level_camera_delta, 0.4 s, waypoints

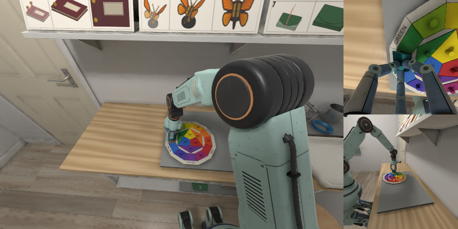R -2 588 405, -9 100 1, 84 8 -54, 7, tips 0 -10 146, 11 6 146, -10 6 146. Base. Camera 660, 0 72 69, 100 0 0

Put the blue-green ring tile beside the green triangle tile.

R499511498500503501493t500509495i487493492m514492492
